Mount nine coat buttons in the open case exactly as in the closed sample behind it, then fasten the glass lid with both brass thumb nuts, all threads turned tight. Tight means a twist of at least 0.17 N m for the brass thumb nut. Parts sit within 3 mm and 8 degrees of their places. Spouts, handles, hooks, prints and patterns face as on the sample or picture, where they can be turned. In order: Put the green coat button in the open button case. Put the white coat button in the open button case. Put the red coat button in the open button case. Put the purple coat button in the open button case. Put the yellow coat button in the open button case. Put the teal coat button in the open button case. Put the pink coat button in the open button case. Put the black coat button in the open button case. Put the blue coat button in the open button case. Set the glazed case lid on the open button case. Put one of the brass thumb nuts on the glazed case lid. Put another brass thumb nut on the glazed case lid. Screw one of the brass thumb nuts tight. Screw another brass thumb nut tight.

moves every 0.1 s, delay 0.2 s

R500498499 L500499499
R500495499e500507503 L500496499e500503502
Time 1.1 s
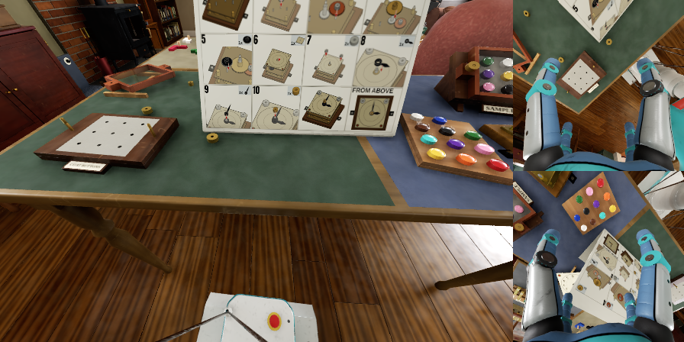C548 R579479337499600500401499510126t500427623i572500623m500572623r428500623e619439278 L458478323500600500599500489126t500573623i573500623m500427623r427500623e392436296 E506548

R499488499e500515507 L500489499e501507506
R499482499501500500500e498515508 L500482499e502505507
R500481500e496511507 L500481499e503502506
R500486499e495512507 L499486498e503504505
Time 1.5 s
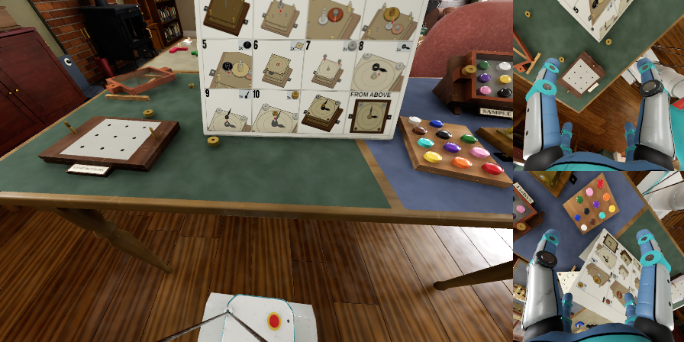C548 R579479337499600501401499510126t500427623i572500623m500572623r428500623e619447280 L458477323500600500599500489126t500573623i573500623m500427623r427500623e393442298 E506548

Re495513506 L500493499e504507505
hold
hold
hold
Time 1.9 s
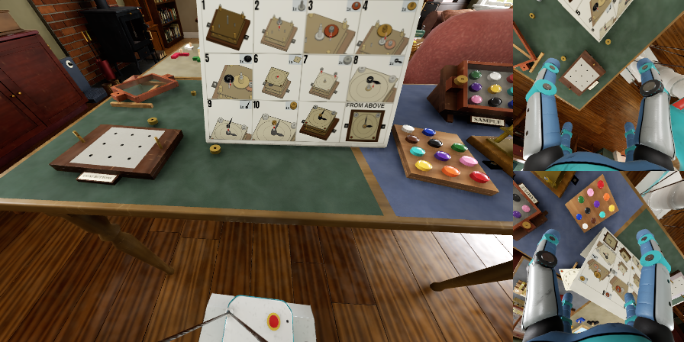C548 R579480337499600501401499510126t500427623i572500623m500572623r428500623e617455282 L458478323500600500599500490126t500573623i573500623m500427623r427500623e394447299 E506548

hold
E497499
E479492
E453482
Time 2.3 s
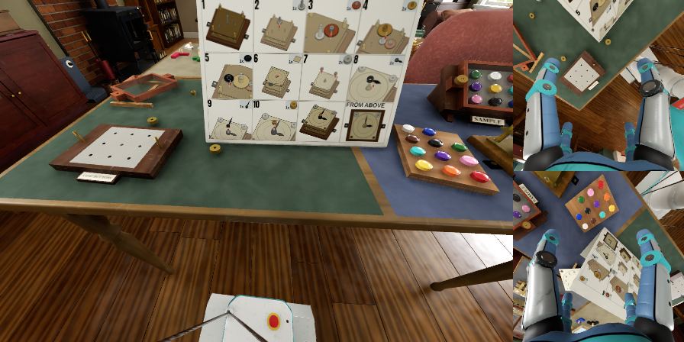C548 R579480338499600501400499510126t500427623i572500623m500572623r428500623e617455283 L458478323500600500599500490126t500573623i573500623m500427623r427500623e394447299 E506548

E431473
E427472
E446479
hold
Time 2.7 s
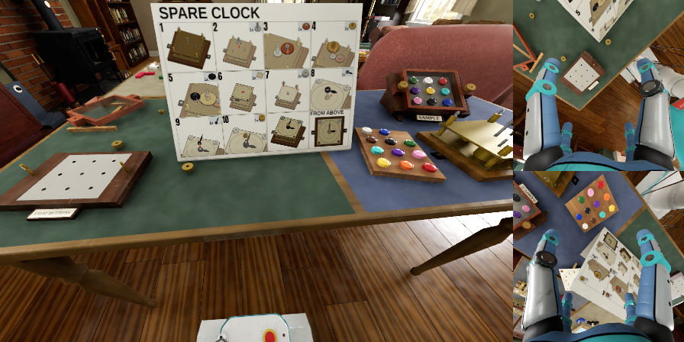C543 R552481351499600500401499486126t500427623i572500623m500572623r428500623e603457307 L438479308500600500599500513126t500573623i573500623m500427623r427500623e382448270 E492542

hold
hold
hold
hold
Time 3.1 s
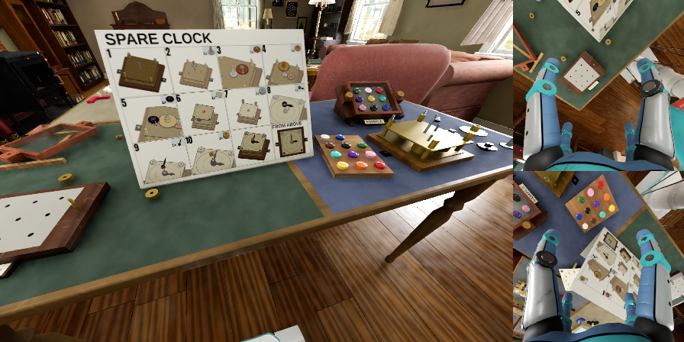C540 R539482355499600500403499476126t500427623i572500623m500572623r428500623e594457316 L431480300500600500597500524126t500573623i573500623m500427623r427500623e378449257 E486540

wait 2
B495500497
B485500489
B473500479
R503496495 B462500471
B452500463
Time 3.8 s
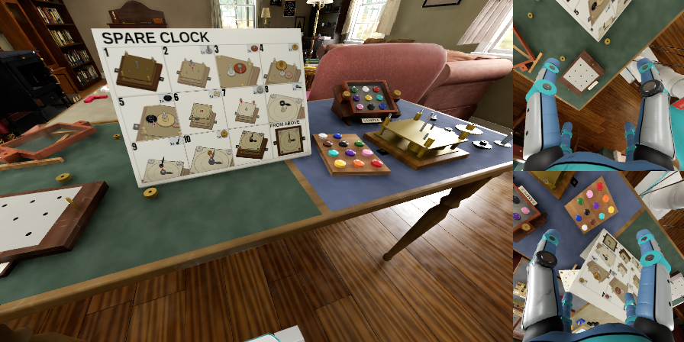C540 R539482355499600500403499476126t500427623i572500623m500572623r428500623e596457313 L431480300500600500597500524126t500573623i573500623m500427623r427500623e379449255 E486540

L501499499 B444500455
B439500449
R501498498 B437499444
L500498499 B437499441
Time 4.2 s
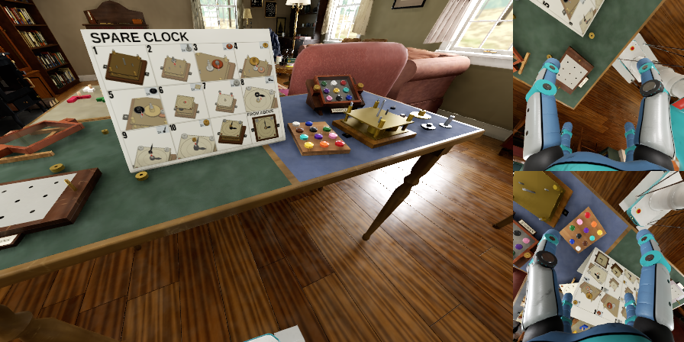C540 R540482355499600500403499476126t500427623i572500623m500572623r428500623e597457311 L431480300500600500597500524126t500573623i573500623m500427623r427500623e380449255 E486540

B439498438
B445498439
B454497441
B464497446
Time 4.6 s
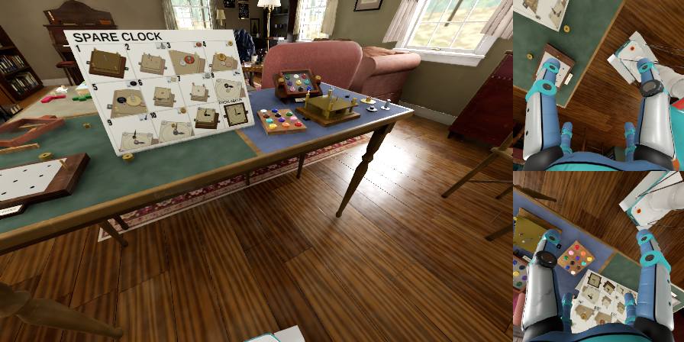C540 R540482355499600500403499476126t500427623i572500623m500572623r428500623e596458313 L431480301500600500597500524126t500573623i573500623m500427623r427500623e379449257 E486540

B475496454
B488496463
B497495477
L500500502 B501495498
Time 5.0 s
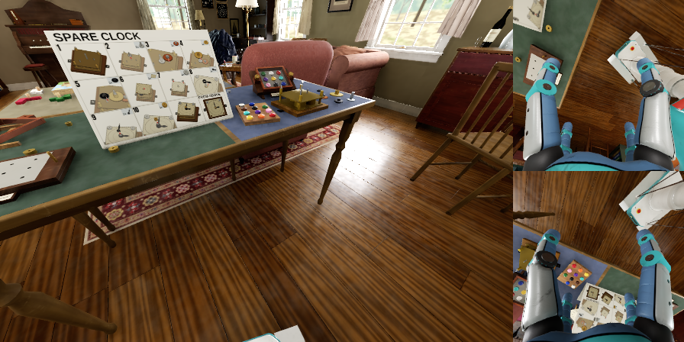C540 R540482355499600501403499476126t500427623i572500623m500572623r428500623e596458315 L431480301500600500597500524126t500573623i573500623m500427623r427500623e379449259 E486540

R497499500 L498499499 B501494515
B501494529
R499497497 L500498496 B502495539
L500499499 B502496548
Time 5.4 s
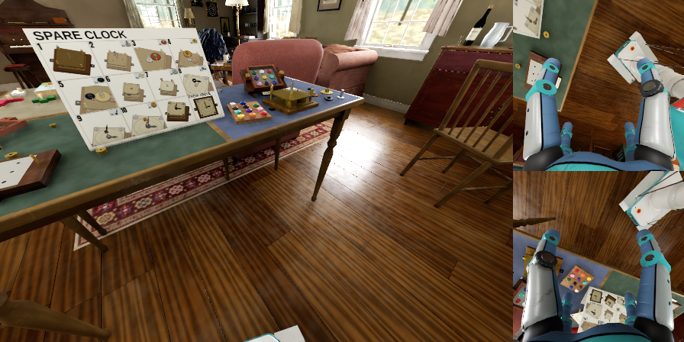C540 R539482355499600500403499476126t500427623i572500623m500572623r428500623e593457317 L431480300500600500597500524126t500573623i573500623m500427623r427500623e378449255 E486540

L499500501 B502497557
R498499500 B502499562
L499499499 B502501564
B502504569
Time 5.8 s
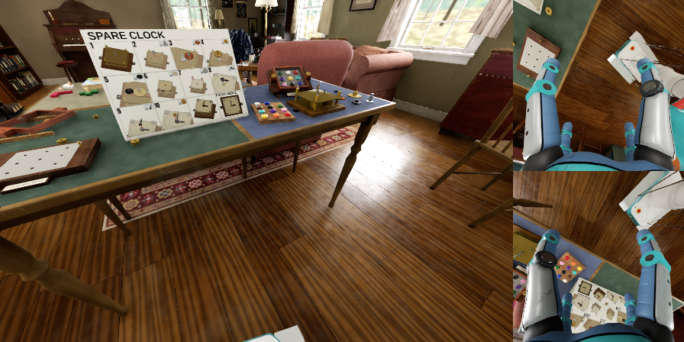C540 R539482355499600500403499476126t500427623i572500623m500572623r428500623e592457319 L431480300500600500597500524126t500573623i573500623m500427623r427500623e377449254 E486540

B502506574
B501508576
B501511577
B501514578
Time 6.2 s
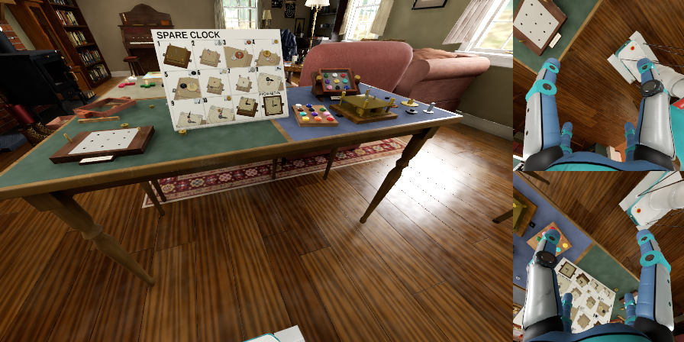C540 R539482355499600500403499476126t500427623i572500623m500572623r428500623e591457319 L430480300500600500597500524126t500573623i573500623m500427623r427500623e377449253 E486540

R499499500 B501517576
B501519574
L500498499 B501522572
B502525569
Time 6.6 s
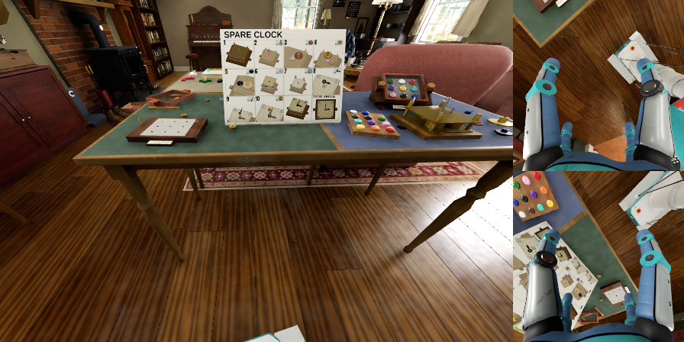C540 R539482355499600500403499476126t500427623i572500623m500572623r428500623e591457319 L430480300500600500597500524126t500573623i573500623m500427623r427500623e377449253 E486540

B503528568
B504530564
B504533554
B505535542
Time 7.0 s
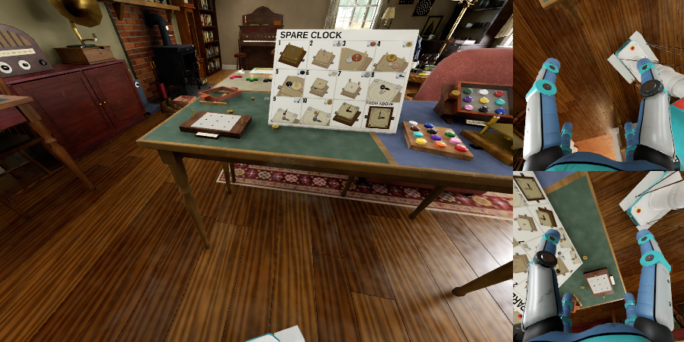C540 R539482355499600500403499476126t500427623i572500623m500572623r428500623e591457319 L430480300500600500597500524126t500573623i573500623m500427623r427500623e377449253 E486540

B505537535
L500499500 B504539524
R501499500 B503540514
B502541513
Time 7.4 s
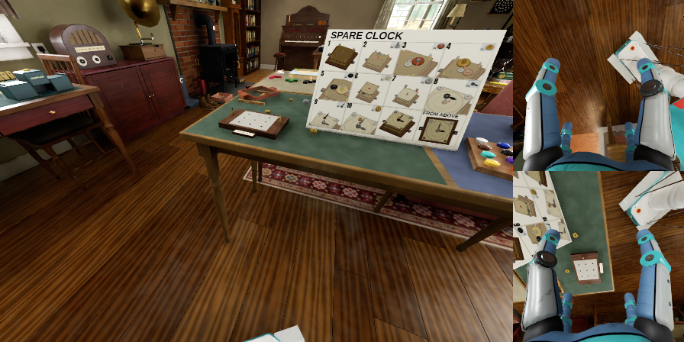C540 R539482355499600500403499476126t500427623i572500623m500572623r428500623e594457317 L430480300500600500597500524126t500573623i573500623m500427623r427500623e378449256 E486540

B502542508
R500498498 L500499500 B506542500
B515542488
B527542461
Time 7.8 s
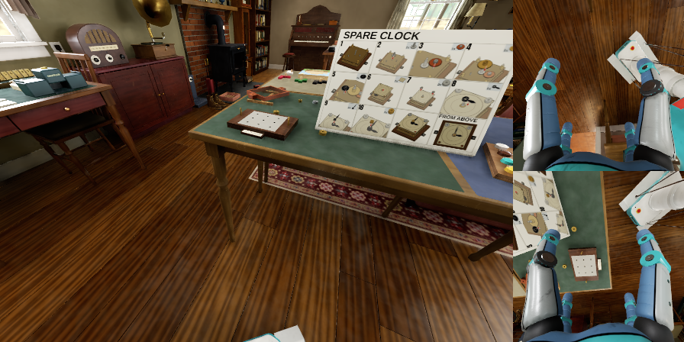C540 R539482355499600500403499476126t500427623i572500623m500572623r428500623e593457318 L431480300500600500597500524126t500573623i573500623m500427623r427500623e377449256 E486540

R501501503 B538540440
R503500501 L502500502 B547538423
B554534413
R501500501 L501499501 B560531406
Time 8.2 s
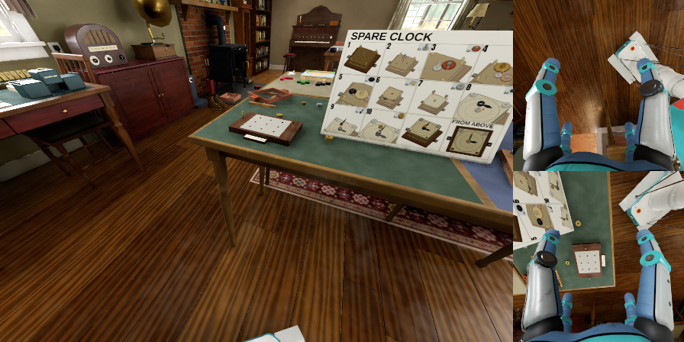C540 R539482355499600500403499476126t500427623i572500623m500572623r428500623e596458317 L431480300500600500597500524126t500573623i573500623m500427623r427500623e378449262 E486540

R501500501 B564527403
R501500501500501500500 L501499501500501500500 B565524402
B564520405
B561517411
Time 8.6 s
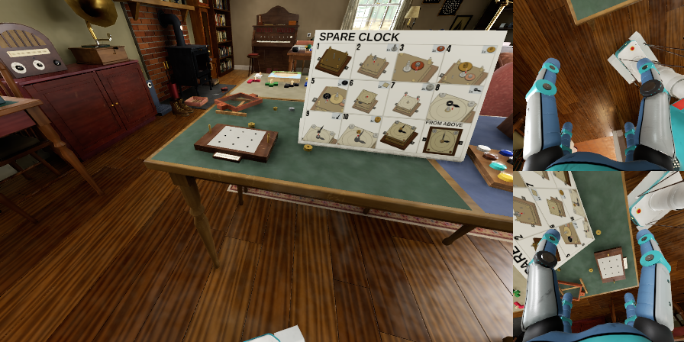C540 R540482355499600500403499476126t500427623i572500623m500572623r428500623e596458317 L431480301500600500597500523126t500573623i573500623m500427623r427500623e378449264 E486540

B555514419
B547512428
B537510439
B526508451
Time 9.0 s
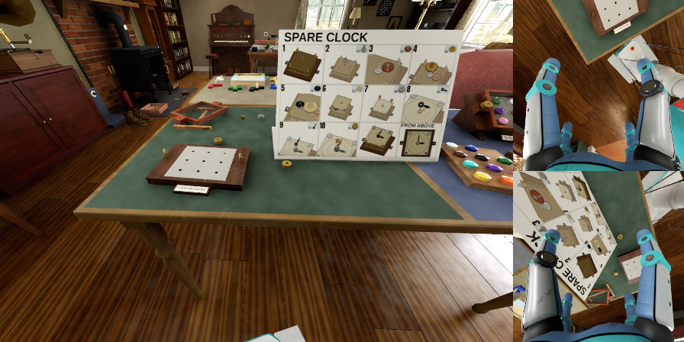C540 R540482355499600500403499477126t500427623i572500623m500572623r428500623e596457316 L431480301500600500597500523126t500573623i573500623m500427623r427500623e378449260 E486540

hold
R501497498
R500497497500499500500 L500498496500499500500
R497498499
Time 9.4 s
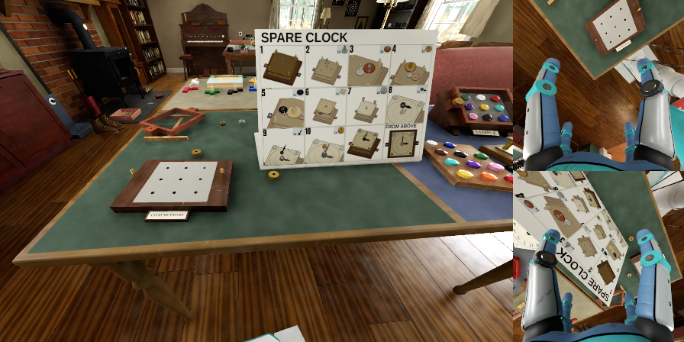C540 R540482355499600500403499477126t500427623i572500623m500572623r428500623e595457315 L431480301500600500597500523126t500573623i573500623m500427623r427500623e378449257 E486540

hold
hold
hold
hold
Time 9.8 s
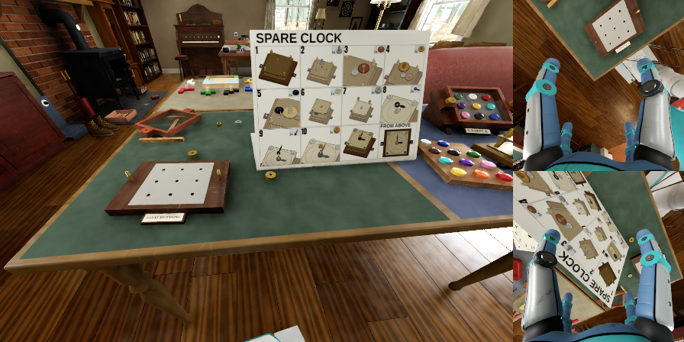C540 R539482355499600500403499476126t500427623i572500623m500572623r428500623e594457316 L431480300500600500597500524126t500573623i573500623m500427623r427500623e378449256 E486540

hold
hold
B500500501
B503500511
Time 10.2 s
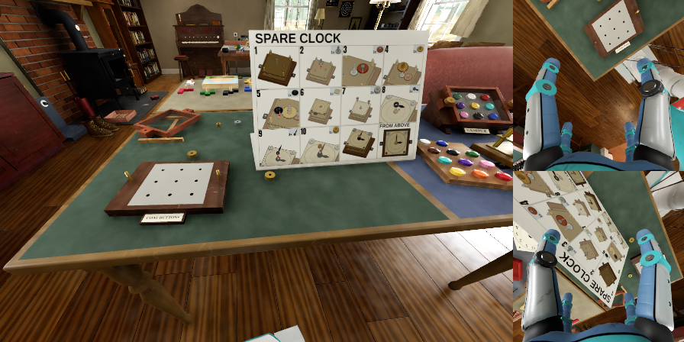C540 R539482355499600500403499476126t500427623i572500623m500572623r428500623e594457316 L431480300500600500597500524126t500573623i573500623m500427623r427500623e378449257 E486540

B509500528
R498499500 L499499500 B514501544
L497500501 B515502549
B514503542
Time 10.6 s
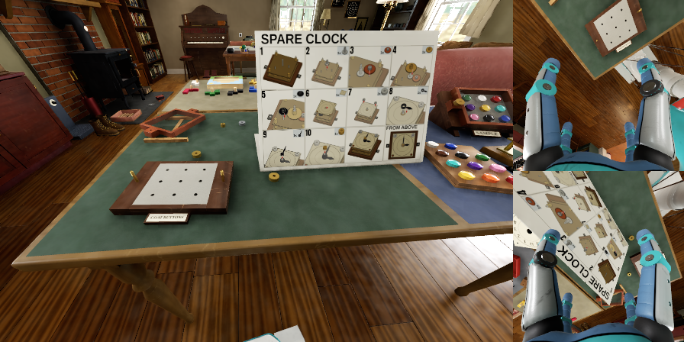C540 R539482355499600500403499476126t500427623i572500623m500572623r428500623e591458320 L431480300500600500597500524126t500573623i573500623m500427623r427500623e377449255 E486540

B510505523
B504507505
R503498498 L503498498
hold
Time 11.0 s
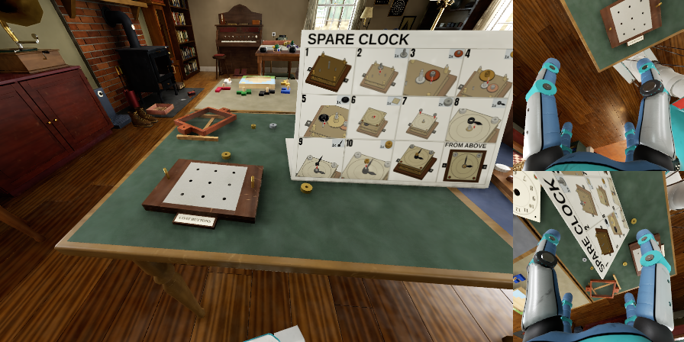C540 R539482355499600500403499476126t500427623i572500623m500572623r428500623e594457315 L431480300501600500597500524126t500573623i573500623m500427623r427500623e378449256 E486540

hold
hold
R500499499
hold
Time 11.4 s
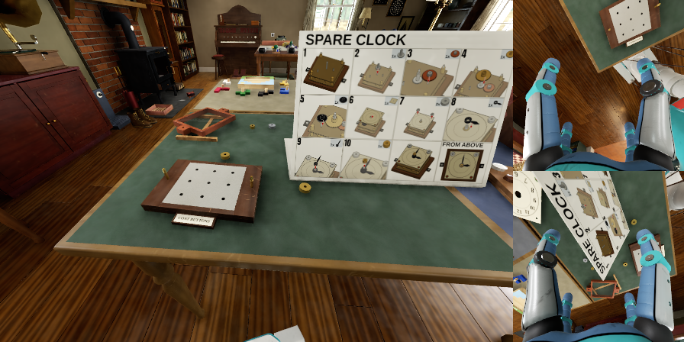C540 R540482355499600500403499476126t500427623i572500623m500572623r428500623e594457316 L431480300500600500597500524126t500573623i573500623m500427623r427500623e378449257 E486540

hold
hold
hold
B500500500 E497500
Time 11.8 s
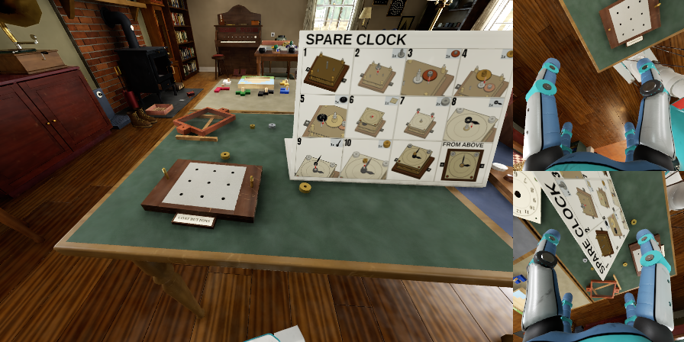C540 R539482355499600500403499476126t500427623i572500623m500572623r428500623e594457316 L431480300500600500597500524126t500573623i573500623m500427623r427500623e378449257 E486540

E479497
E451494
E426490
E418489
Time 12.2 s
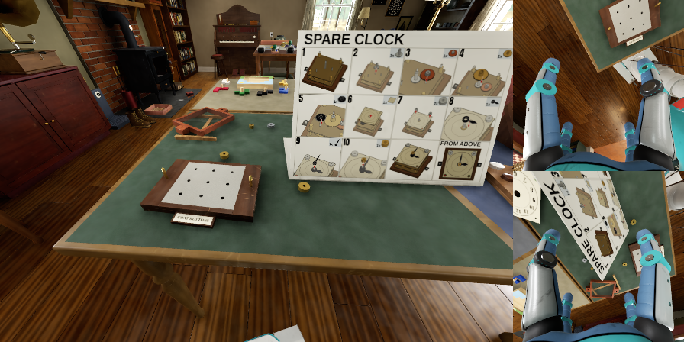C540 R534482356499600500404499472126t500427623i572500623m500572623r428500623e590458321 L428480297500600500596500528126t500573623i573500623m500427623r427500623e377449252 E483540

E432491
R502498498 L502498499
hold
L500499500
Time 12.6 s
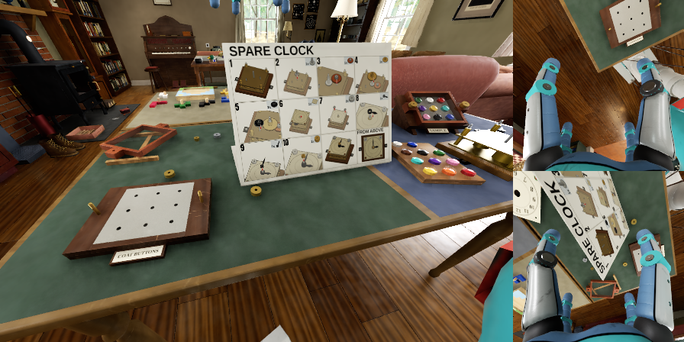C537 R494483359499600500418499443126t500427623i572500623m500572623r428500623e559458342 L411481270500600500582500557126t500573623i573500623m500427623r427500623e377450211 E465537

hold
hold
hold
hold
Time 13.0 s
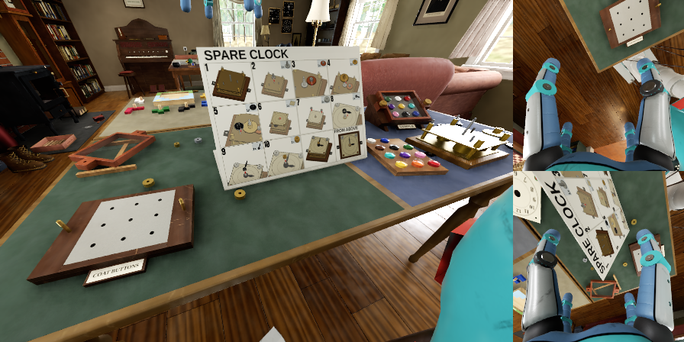C537 R489483359499600500420499440126t500427623i572500623m500572623r428500623e554458344 L410481267500600500580500560126t500573623i573500623m500427623r427500623e378450206 E463537

R508502495500505500500t500507500i493500500m500493500r507500500e511498501 L497499494t500492500i492500500m500508500r508500500e499494492
R517507490500510500500t500512500i488500500m500488500r512500500e524496501 L493498488t500488500i488500500m500512500r512500500e497489482
R530513484500512500500t500511500i489500500m500489500r511500500e539492500 L487498479t500489500i489500500m500511500r511500500e496485470
R539518479500513500500t500509499i490500499m500490499r510500499e550489497 L481498472t500491499i489500499m500510499r511500499e496487462
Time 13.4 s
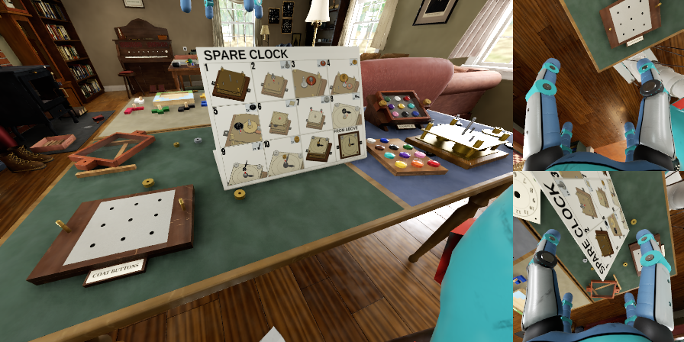C537 R491484358499600500417499444124t500431624i568500624m500568624r432500624e559457345 L409481265500600500580500560123t500568624i568500624m500432624r432500624e378448202 E463537

R544521476500513500500t500506500i490500500m500490500r510500500e553493494 L477498467t500494500i489500500m500511500r511500500
R545521476499512500500t500505500i489500500m500489500r511500500 L475499465t500495500i489500500m500511500r511500500
R545521476499512500500t500505500i488500500m500488500r512500500 L477499467t500495500i488500500m500512500r512500500
R545521475499512500500t500506500i489500500m500489500r511500500 L480499471t500494500i488500500m500512500r512500500
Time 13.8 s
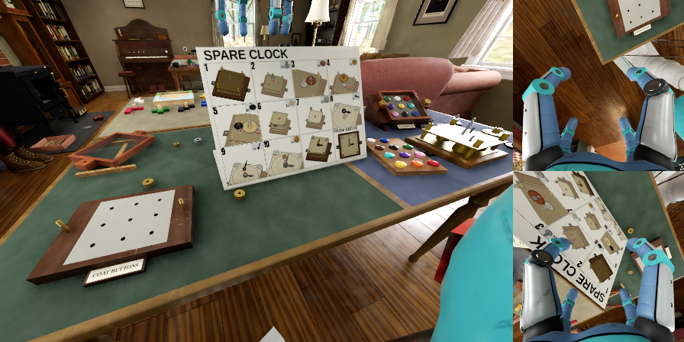C537 R507492349499600501408499461098t500443623i555500623m500555623r445500623e581455342 L400481253500600500580500560098t500557623i554500623m500446623r446500623e376445184 E463537

R545521476500512500500t500508500i489500500m500489500r511500500 L486498479t500492500i488500500m500512500r512500500
R545521476500512500500t500508500i488500500m500488500r512500500 L491498487t500491500i495500500m500505500r505500500
R545521476499512500500t500509500i488500500m500488500r512500500 L496499494t500491500i495500500m500505500r505500500
R545522476499512499500t500508500i488500500m500488500r512500500 Lt500492500
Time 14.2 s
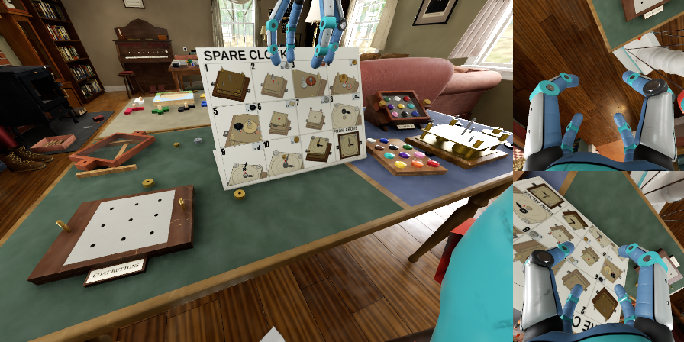C537 R527502339499600501402499479078t500451623i542500623m500542623r458500623e602453334 L392481242500600500580500560077t500549623i541500623m500459623r459500623e377444173 E463537

R544521476499511499500t500511500i488500500m500488500r512500500 Lt500497500i493500499m500507499r507500499
R545521479499511500500t500512500i494500500m500494500r506500500 Lt500486497i477500494m500523494r523500494
R546522489500512500500t500512500i494500500m500494500r506500500 Lt500496499i495500499m500505499r505500499
R547521501500512500500i497500499m500498499r502500499 Lt500499500i506500501m500494501r494500501
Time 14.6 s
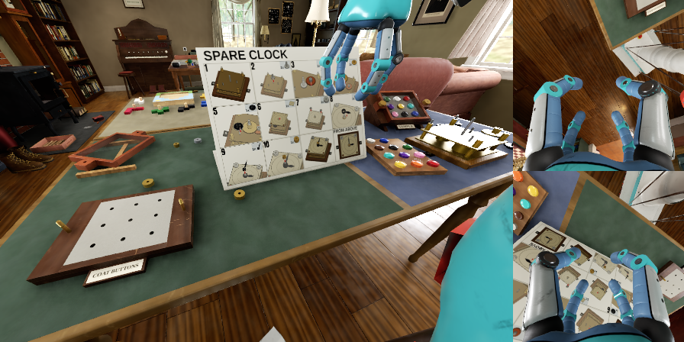C537 R546513329500600500400500496053t500462623i528500624m500528624r472500624e619444318 L391481241500600500580500560063t500541623i535500623m500464623r465500623e377444173 E463537

R545520514500512500500t500508497i485500494m500485494r515500494
R543519524500512500500t500503500i499500500m500499500r501500500
R543519528500512500500t500508498i491500497m500491497r509500497
R543519528500512500500t500516493i481500490m500481490r519500490 Lm500499500
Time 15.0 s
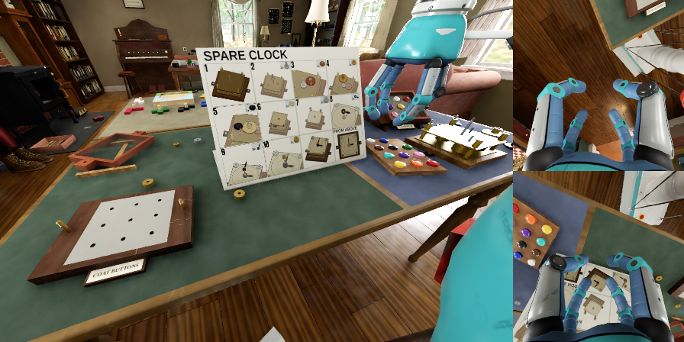C537 R566522332499600500401499515032t500474622i519500621m500520621r480500621e624433304 L391481241500600500580500560059t500537623i535500623m500464623r465500623e377444173 E463537

R543519528500513500500t500501500i501500500m500500501r500500501
R543519528500512499500t500495503i510500504m500510504r490500504
R542519528500512499500
R542519528500512500500
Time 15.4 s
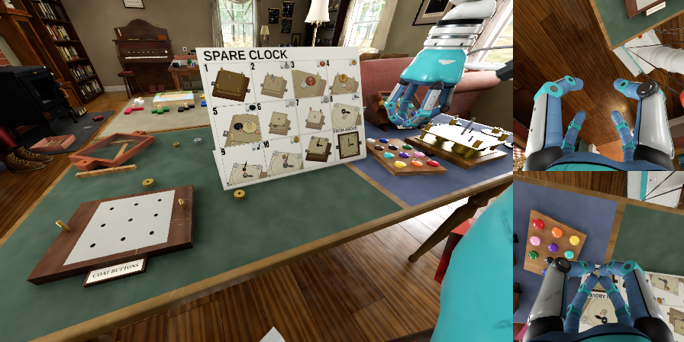C537 R585531344499600500406499533016t500482620i512500618m500512619r488500619e625433303 L391481241500600500580500560061t500537623i537500623m500463623r463500623e377444173 E463537

R543519528500512500500
R542519527500512499500
R540522525501512499500i501500500
R536525520501512500500
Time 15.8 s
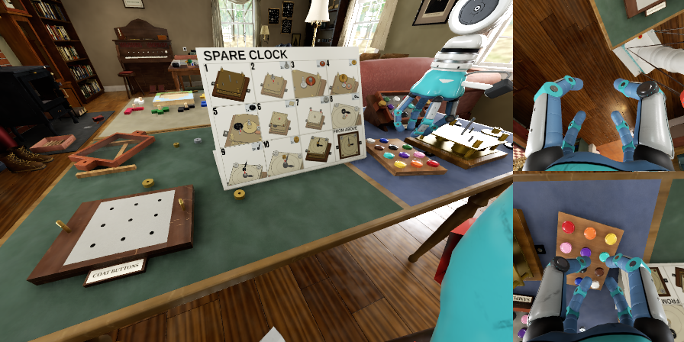C537 R604540357499600500413500550034t500476623i523500623m500523623r477500623e624438308 L391481241500600500580500560061t500537623i537500623m500463623r463500623e377444173 E463537

R526522513500512500500
R515516506500512499500
R506508502
R502501500
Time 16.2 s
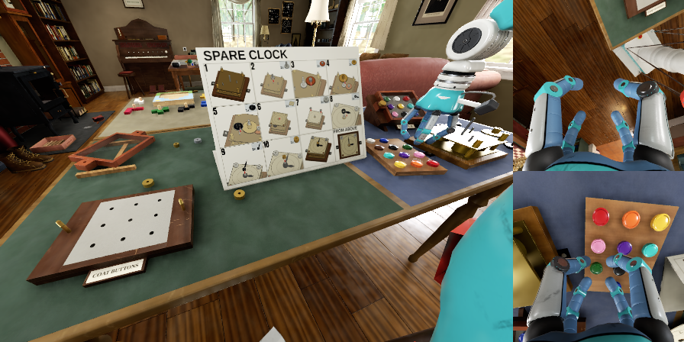C537 R617550364499600500424500565034t500476623i524500623m500524623r476500623e624446313 L391481241500600500580500560061t500537623i537500623m500463623r463500623e377444173 E463537

R500499500500500500500
hold
hold
R500498499
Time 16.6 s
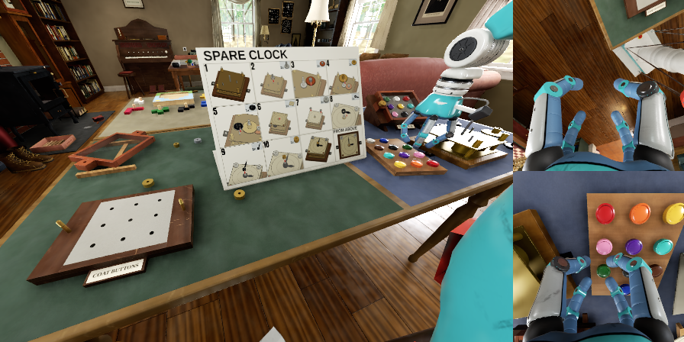C537 R618552365500600500426500568034t500476623i524500623m500524623r476500623e624447314 L391481241500600500580500560061t500537623i537500623m500463623r463500623e377444173 E463537

L500498499
hold
L500498499
hold
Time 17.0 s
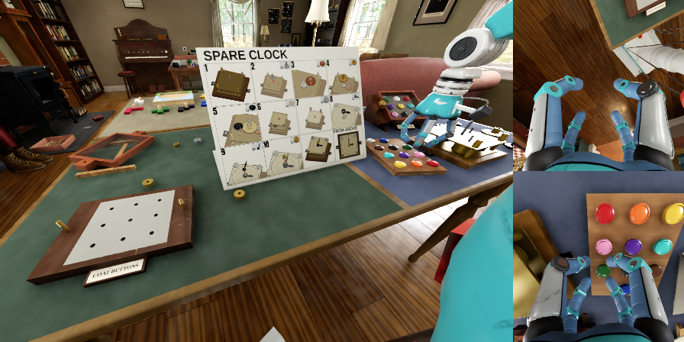C537 R618552365500600500426500568034t500476623i524500623m500524623r476500623e624447313 L391481241500600500580500560061t500537623i537500623m500463623r463500623e377444173 E463537

L501498499
hold
R499500502
R497501505 L500499499
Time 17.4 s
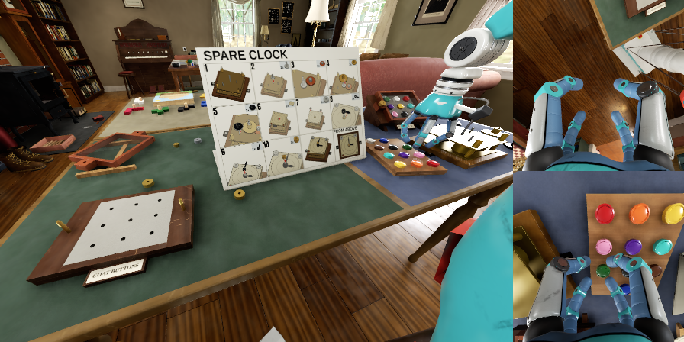C537 R618552365500600500426500568034t500476623i524500623m500524623r476500623e624447313 L392481241500600500580500560061t500537623i537500623m500463623r463500623e377444172 E463537

R495502507
R495502508
R497503506
R498505503
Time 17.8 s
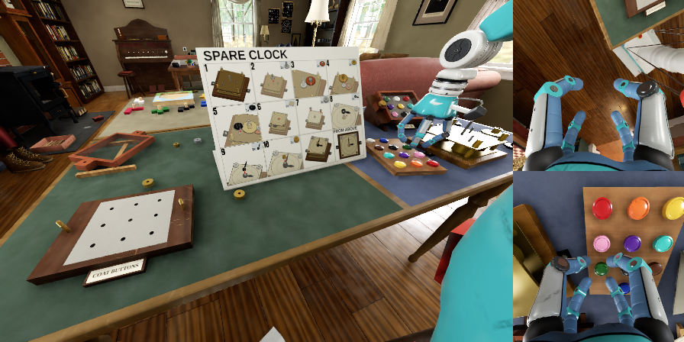C537 R617553367500600500426500568034t500476623i524500623m500524623r476500623e623449315 L391481241500600500580500560061t500537623i537500623m500463623r463500623e377444172 E463537

R500508500
R501510499
R501508499t500506500i495500500m500495500r505500500
R500504500
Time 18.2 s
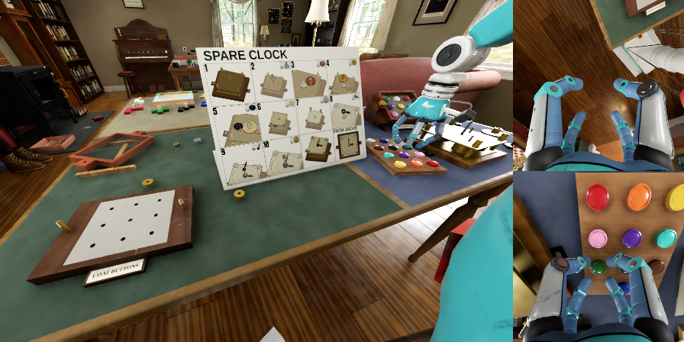C537 R616556368500600500426500568034t500476623i524500623m500524623r476500623e623452317 L391481241500600500580500560061t500537623i537500623m500463623r463500623e377444172 E463537

R500504499t500506500i495500500
Rt500506499i495500500m500495500r505500500
Rt500506499i495500500m500495500r505500500
Rt500506500i495500500r505500500
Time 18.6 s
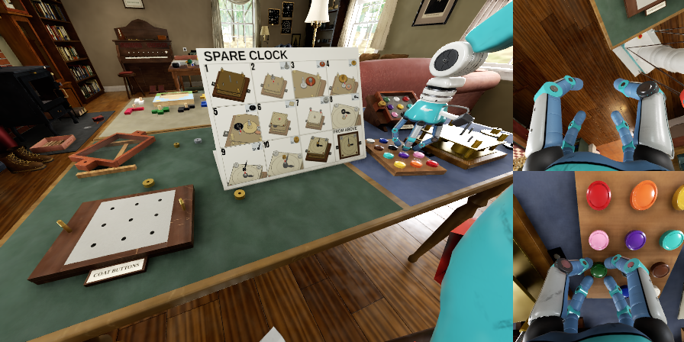C537 R616556369500600500426500568026t500480624i519500623m500520623r480500623e623452317 L391481241500600500580500560061t500537623i537500623m500463623r463500623e377444173 E463537

Rt500500499i500500499m500495500r505500500
R500500499t500502499i498500499m500499499r501500499
R500491499t500508496i489500495m500490495r510500495
R497476497500499500500t500515493i480500490m500482490r518500490
